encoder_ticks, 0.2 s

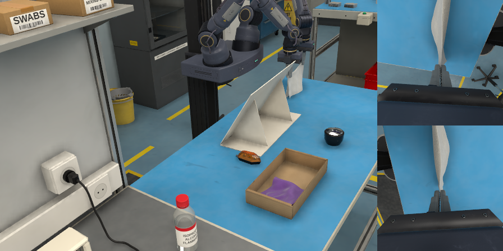R joints -18 48 6 105 -36 42 -44, 426 -39 123, 0 0 -100, 99 12 0, 2. L joints -3 37 4 116 -40 36 -42, 404 162 122, 0 0 -100, -99 -12 0, 2. Torso joints 587. Base. Camera 1250 -1804 880, -58 67 -47, 78 62 -8
1839,2591,2119,3238,1636,2525,1548,2,2010,2465,2094,3371,1595,2462,1566,2,587,0,0,2048

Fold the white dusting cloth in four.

1860,2589,2142,3210,1634,2558,1477,0,1990,2447,2088,3380,1615,2470,1617,0,587,0,0,2048
